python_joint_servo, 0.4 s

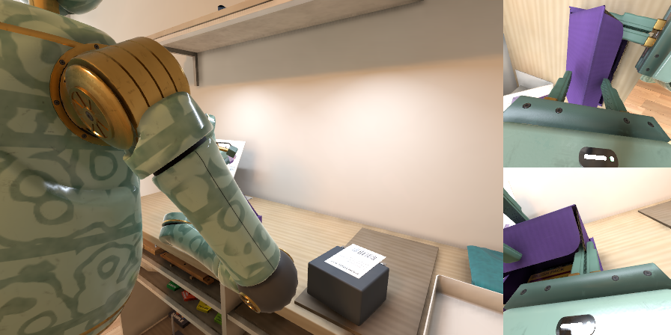R joints 34 23 -81 111 -22 -104 124, 470 -71 96, 99 -7 -13, -8 -100 -5, 2. L joints 95 17 -96 105 100 -100 27, 478 20 151, 26 -1 -97, -96 5 -26, 56. Torso joints 284. Base. Camera -89 -533 394, 78 58 -21, 59 -80 -1
right.servo_j([0.598, 0.408, -1.419, 1.930, -0.382, -1.811, 2.156])
right.gripper.move(0.002)
left.servo_j([1.661, 0.303, -1.678, 1.826, 1.741, -1.744, 0.479])
left.gripper.move(0.056)
torso.move(0.284)
base.move(0.000, 0.000, 0.000)

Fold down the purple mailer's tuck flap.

right.servo_j([0.597, 0.405, -1.416, 1.932, -0.375, -1.816, 2.148])
right.gripper.move(0.000)
left.servo_j([1.647, 0.313, -1.680, 1.839, 1.697, -1.731, 0.487])
